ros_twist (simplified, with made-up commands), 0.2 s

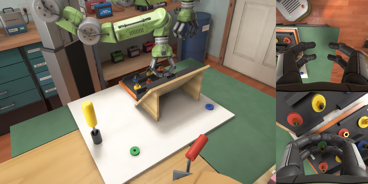R 483 -2 56, 15 -27 -95, -87 -49 0, 0, tips 18 -9 130, 18 4 130, -18 13 131, -18 -13 131. L 507 243 156, 0 0 -100, 51 86 0, 30, tips 18 23 131, 18 -23 131, -18 -22 130, -18 23 131. Base. Camera 778 -715 529, -43 69 -59, 88 48 -7

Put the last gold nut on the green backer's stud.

right_twist: {linear: {x: -0.001, y: 0.004, z: -0.020}, angular: {x: 0.00, y: 0.00, z: 0.00}}
right_gripper: {position: 0.000}
right_thumb: {thumb_x: 0.000, thumb_y: 0.000, thumb_z: 0.000}
right_index: {index_x: 0.000, index_y: 0.000, index_z: 0.000}
right_middle: {middle_x: 0.000, middle_y: 0.000, middle_z: 0.000}
right_ring: {ring_x: 0.000, ring_y: 0.000, ring_z: 0.000}
left_twist: {linear: {x: 0.000, y: 0.000, z: 0.000}, angular: {x: 0.00, y: 0.00, z: 0.00}}
left_gripper: {position: 0.030}
left_thumb: {thumb_x: 0.000, thumb_y: 0.000, thumb_z: 0.000}
left_index: {index_x: 0.000, index_y: 0.000, index_z: 0.000}
left_middle: {middle_x: 0.000, middle_y: 0.000, middle_z: 0.000}
left_ring: {ring_x: 0.000, ring_y: 0.000, ring_z: 0.000}
cmd_vel: {linear: {x: 0.000, y: 0.000}, angular: {z: 0.00}}
